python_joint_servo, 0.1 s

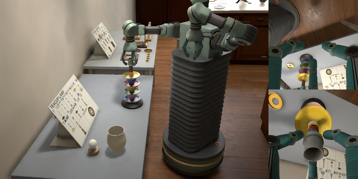R joints 95 27 -75 83 -140 138 148, 553 -153 1060, 0 0 -100, 81 59 0, 46, tips 0 -31 145, 27 16 146, -28 15 146. L joints 124 48 -90 97 -120 144 53, 437 275 1199, 0 0 -100, 57 82 0, 41, tips 0 28 146, 25 -15 146, -25 -15 146. Torso joints 352. Base. Camera 1513 1144 1704, -53 -71 -47, -79 62 -3
right.servo_j([1.657, 0.472, -1.304, 1.444, -2.451, 2.408, 2.578])
right.gripper.move(0.046)
right.move_thumb(0.000, -0.031, 0.145)
right.move_index(0.027, 0.016, 0.146)
right.move_middle(-0.028, 0.015, 0.146)
left.servo_j([2.161, 0.835, -1.570, 1.702, -2.093, 2.511, 0.928])
left.gripper.move(0.041)
left.move_thumb(0.000, 0.028, 0.146)
left.move_index(0.025, -0.015, 0.146)
left.move_middle(-0.025, -0.015, 0.146)
torso.move(0.352)
base.move(0.000, 0.000, 0.000)

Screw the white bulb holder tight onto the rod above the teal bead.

right.servo_j([1.705, 0.481, -1.389, 1.444, -2.330, 2.305, 2.106])
right.gripper.move(0.049)
right.move_thumb(0.000, -0.032, 0.146)
right.move_index(0.028, 0.016, 0.147)
right.move_middle(-0.028, 0.016, 0.146)
base.move(0.000, 0.000, -0.001)
